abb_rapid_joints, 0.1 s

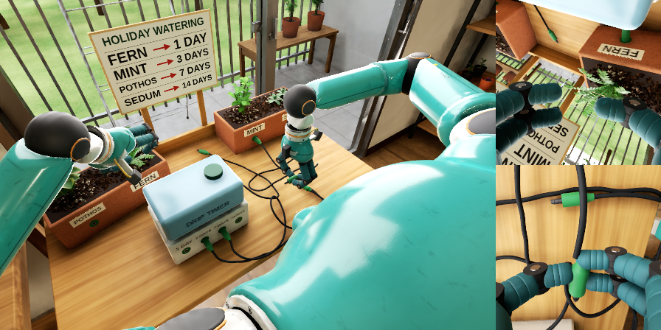R joints 81 62 -65 125 86 -89 -105, 364 -150 68, -8 1 -100, -99 -11 8, 3, tips 0 -11 128, 12 6 129, -12 12 131. L joints 57 68 -18 125 71 -75 -25, 518 184 225, 56 -40 -72, 6 89 -45, 26, tips 0 22 130, 12 -21 130, -12 -21 130. Torso joints 445. Base. Camera 6 221 616, 61 -38 -70, -55 -83 -2
T_ROB_R: MoveAbsJ [81.4,61.5,-65.3,125.2,86.2,-89.2,-105.3], vmax, fine, tool0;
T_ROB_R: g_MoveTo 3.3;
T_ROB_R: Set_thumb [0.0,-11.4,127.9];
T_ROB_R: Set_index [11.5,6.4,128.8];
T_ROB_R: Set_middle [-11.5,11.5,130.8];
T_ROB_L: MoveAbsJ [56.7,68.3,-18.4,124.9,70.8,-74.6,-25.1], vmax, fine, tool0;
T_ROB_L: g_MoveTo 26.0;
T_ROB_L: Set_thumb [0.0,22.0,129.8];
T_ROB_L: Set_index [11.5,-21.2,130.4];
T_ROB_L: Set_middle [-11.5,-20.9,130.3];
Set_torso [445.2];
Set_base [0.0,0.0,0.0];

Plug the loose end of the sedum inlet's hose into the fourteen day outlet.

T_ROB_R: MoveAbsJ [81.9,63.2,-60.3,121.8,94.5,-88.1,-87.9], vmax, fine, tool0;
T_ROB_R: g_MoveTo 0.0;
T_ROB_R: Set_thumb [0.0,3.0,118.3];
T_ROB_R: Set_index [11.5,-3.6,122.7];
T_ROB_R: Set_middle [-11.5,-2.9,122.7];
T_ROB_L: g_MoveTo 26.2;
T_ROB_L: Set_thumb [0.0,22.3,129.8];
T_ROB_L: Set_index [11.5,-21.3,130.4];
T_ROB_L: Set_middle [-11.5,-21.4,130.5];
